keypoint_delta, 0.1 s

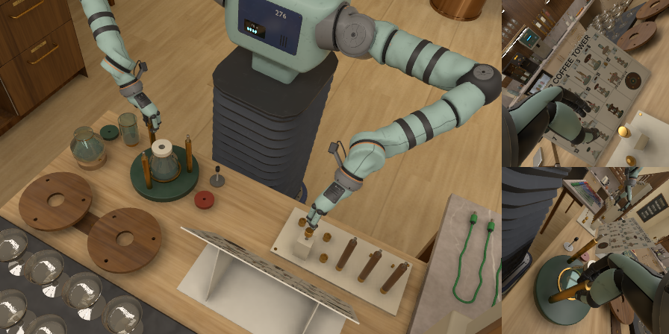R -216 964 883, -1 100 1, 73 1 -68, 9, tips 9 27 104, 18 48 104, 3 50 105. L 233 884 543, 0 100 0, 69 0 73, 30, tips 10 -18 104, 17 -61 106, 3 -61 105. Base. Camera 1115, 6 79 61, 100 -8 0

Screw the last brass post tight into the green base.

R499500499514501497491500502t508528488i499484492m501489495 L499500499502501503496501497t500500500m501500501 B500500500
